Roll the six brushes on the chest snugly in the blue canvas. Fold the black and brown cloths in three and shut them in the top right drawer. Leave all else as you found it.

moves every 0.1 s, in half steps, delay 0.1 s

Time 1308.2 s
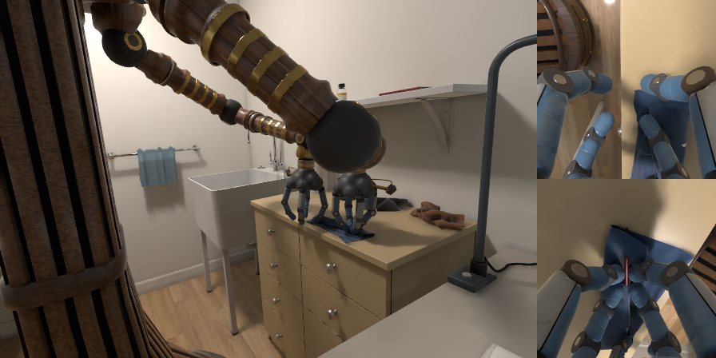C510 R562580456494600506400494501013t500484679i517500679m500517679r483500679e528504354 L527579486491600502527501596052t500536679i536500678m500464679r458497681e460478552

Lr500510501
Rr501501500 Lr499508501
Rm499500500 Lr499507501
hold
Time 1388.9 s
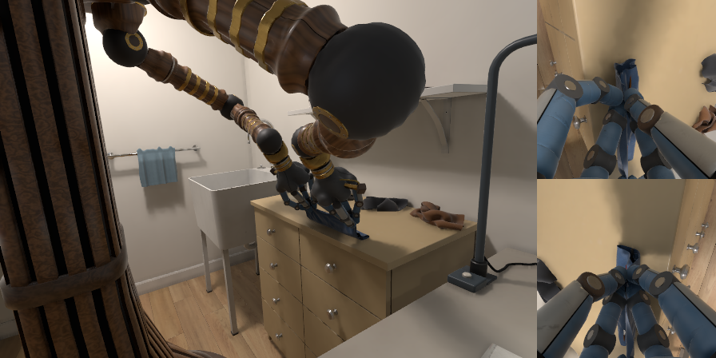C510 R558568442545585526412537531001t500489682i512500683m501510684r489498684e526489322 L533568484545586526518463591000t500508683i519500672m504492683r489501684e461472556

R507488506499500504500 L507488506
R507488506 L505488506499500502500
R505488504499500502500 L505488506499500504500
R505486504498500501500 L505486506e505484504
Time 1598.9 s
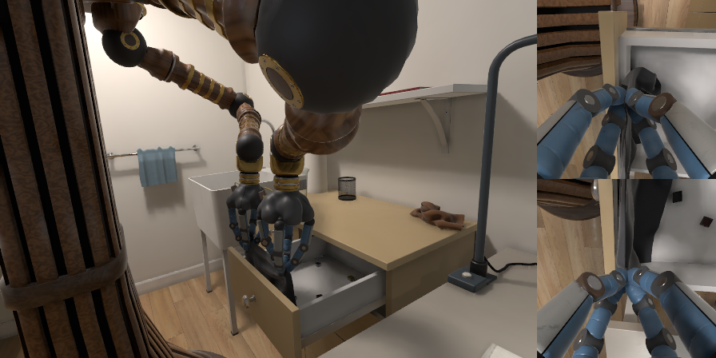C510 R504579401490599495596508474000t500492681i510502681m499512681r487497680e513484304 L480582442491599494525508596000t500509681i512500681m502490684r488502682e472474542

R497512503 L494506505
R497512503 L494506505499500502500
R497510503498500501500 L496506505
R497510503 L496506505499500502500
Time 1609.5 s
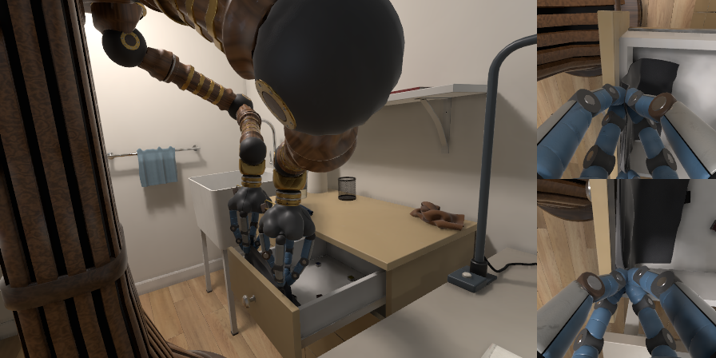C510 R504588400488599494596510473000t500492681i510502681m499512681r487497680e512488306 L480585442488599493525509596000t500509681i512500681m502490684r488502682e472475541

R505516504501500496500 L505516506501500496500
R509516505501500496500 L508514509503500497500e506498495
R513516506502500494500e506502508 L510514509503500497500e506496493
R516514509502500494500 L512514510501500496500
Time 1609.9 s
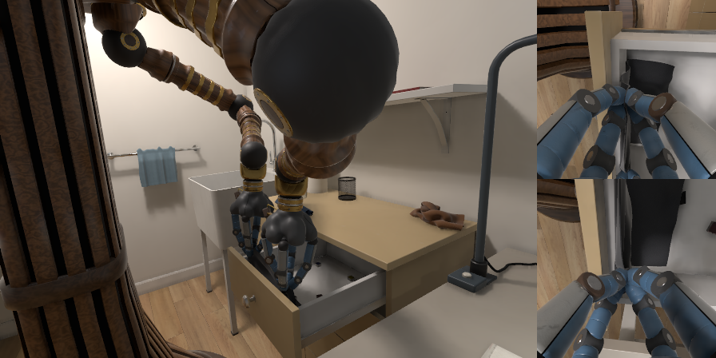C510 R507591402491599495596508473000t500492681i510502681m499512681r487497680e512489307 L483588443491599495526507596000t500509681i512500681m502490684r488502682e472475540

R516514509501500496500 L514516510502500494500
R514516508501498496500 L513516512
R514514508502498494500 L511514512503500497500
R514514508502500494500 L512514510503500497500
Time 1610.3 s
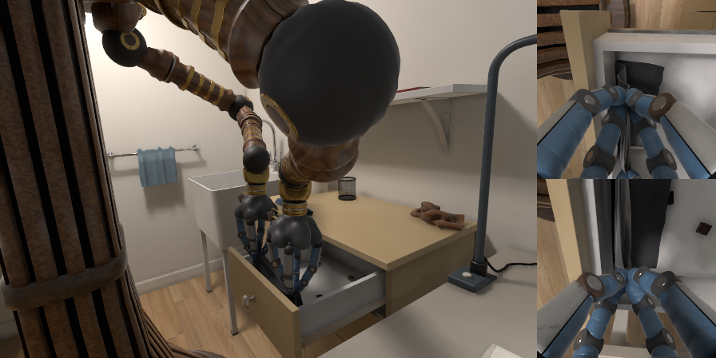C510 R510595404493600496596505474000t500492681i510502681m499512681r487497680e513490309 L487591446494600497526505596000t500509681i512500681m502490684r488502682e472476540

R514516508 L514516510
R514514508501500496500 L514514510501500496500
R516514509 L513514512
R516514511501500496500 L515514513503500497500
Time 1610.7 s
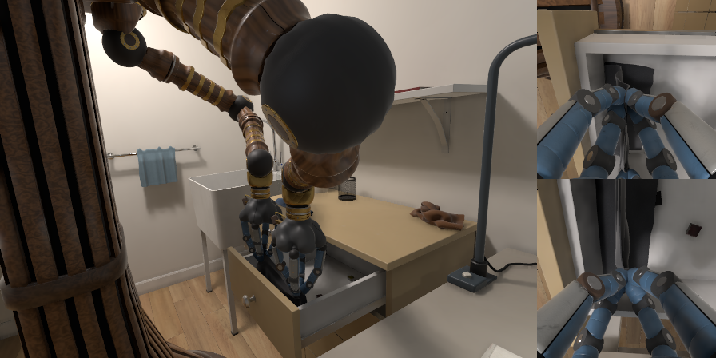C510 R515598407496600497596504474000t500492681i510502681m499512681r487497680e513492311 L491595448496600498526503596000t500509681i512500681m502490684r488502682e472477539

R516514511501500496500 L515514513
R516514509 L514514510502500499500
R514514508499500496500 L514514510503500497500
R512514508 L512514508
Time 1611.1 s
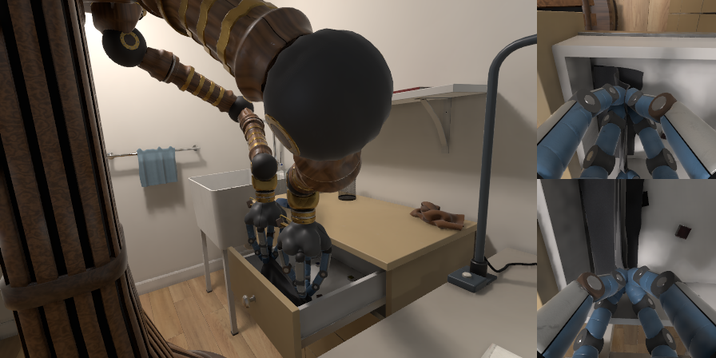C510 R518602409498600498596502474000t500492681i510502681m499512681r487497680e513494313 L495598450498600500526500596000t500509681i512500681m502490684r488502682e473477538

R512516508501500496500 L510516509
R508516507501500496500 L506518508501500498500
R505516504501500496500 L505518506503500497500
R503516503 L503516503502500499500
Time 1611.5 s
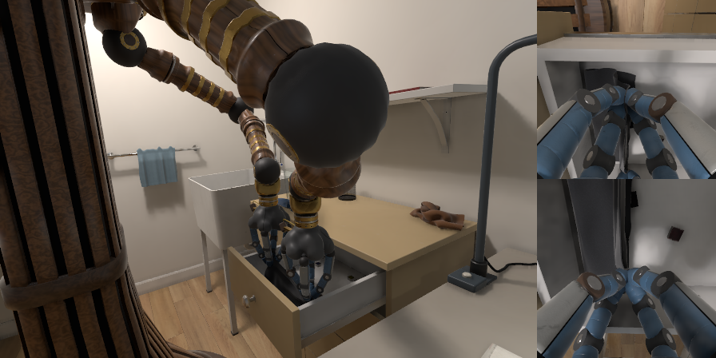C510 R520605410500600499596500473000t500492681i510502681m499512681r487497680e513495315 L497601451499600501526499596000t500509681i512500681m502490684r488502682e473479537

R501516502498500499500 L501516502499500502500
R500516500497498503500 L499516502e501504496
R500514500497498503500 L499514504497500503500e501504496
R502510501498500501500 L498512501e499504498
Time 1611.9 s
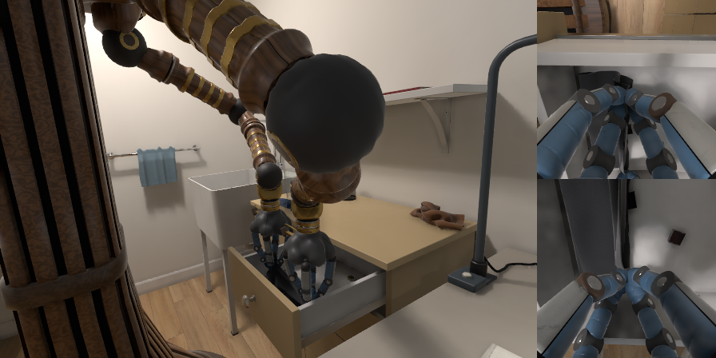C510 R521609410498600497597501474000t500492681i510502681m499512681r487497680e514497317 L497605451496600500526501596000t500509681i512500681m502490684r488502682e473480536

R500510500498500501500 L498510501497498503500
R498508499499500502500 L498510501
R498506499499500502500 L498506501
R498502499 L498502501
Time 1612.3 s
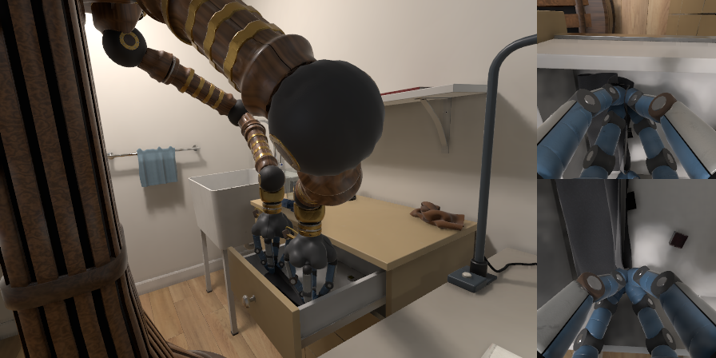C510 R521610410496600496596503474000t500492681i510502681m499512681r487497680e514498318 L497607451495600499526502597000t500509681i512500681m502490684r488502682e472481535

hold
L498500501
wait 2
L499500502
R500500500 L501500504
R501500502501500498500 L505498506501500498500
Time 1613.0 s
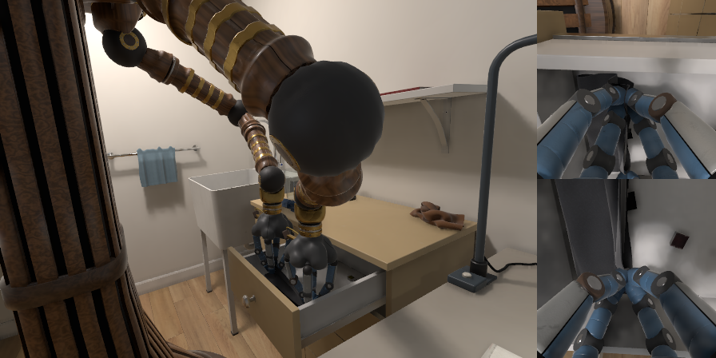C510 R521610410496600496597503474000t500492681i510502681m499512681r487497680e514498318 L498607452495600499526502597000t500509681i512500681m502490684r488502682e472481535

R503498503 L508498507
R503498503501500496500 L510500509502500499500
R503500503 L512500510503500497500
R503500503501500496500 L510498507
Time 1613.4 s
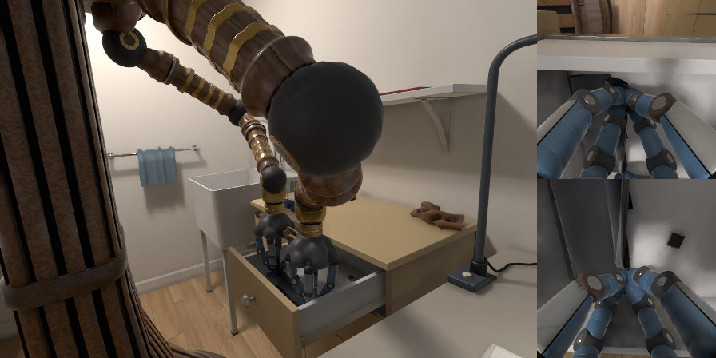C510 R522611411498600497597501474000t500492681i510502681m499512681r487497680e514498318 L500608453497600501526500597000t500509681i512500681m502490684r488502682e472481535

R504500501 L510498507501502496500
R503498503501500498500 L510500509
R503498503501500496500 L508500509501500498500
R504500501 L507498506
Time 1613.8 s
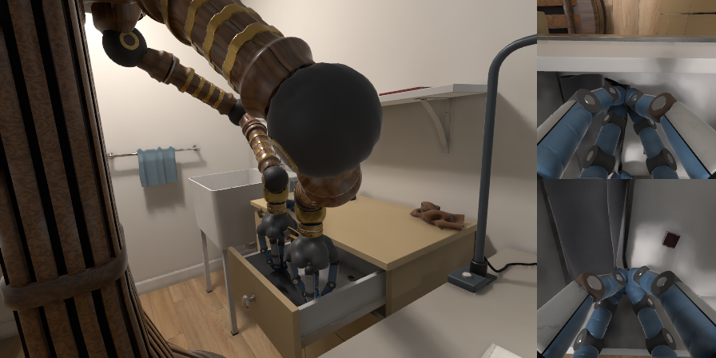C510 R523610412500600498597500474000t500492681i510502681m499512681r487497680e513498318 L503608455498600501526499597000t500509681i512500681m502490684r488502682e473480535

R502500501 L505498506501500498500
hold
hold
hold
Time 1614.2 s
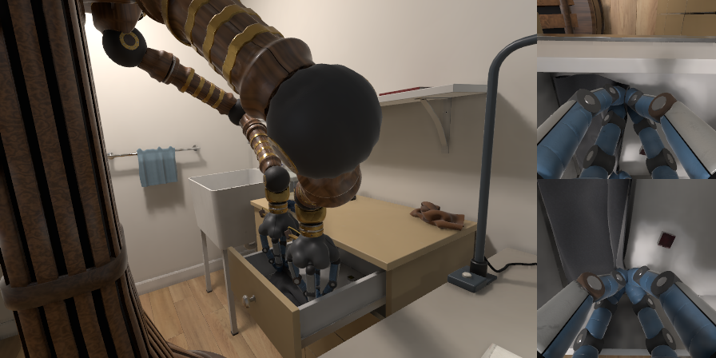C510 R524611412500600499597499474000t500492681i510502681m499512681r487497680e513498318 L504608455499600501526499597000t500509681i512500681m502490684r488502682e473480535

R496500499501500498500 L496502499501500498500
R495502496 L492504498502500499500
R493506496501500498500 L487508494503500497500
R493506496499500496500 L484510491
R491506495499500496500 L482510489503500497500
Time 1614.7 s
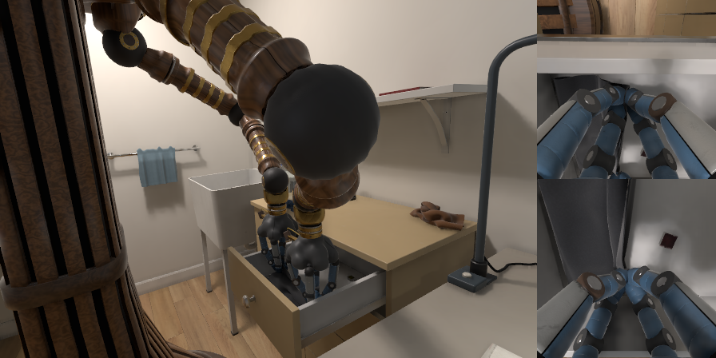C510 R523612412502600499596498474000t500492681i510502681m499512681r487497680e512499318 L502610454501600503526497597000t500509681i512500681m502490684r488502682e472482534

R489504495501500496500 L481506488
R488502492501500498500e501496496 L478504489
R487498494 L478502491
R485498494498500501500 L479500492499500502500e504500495
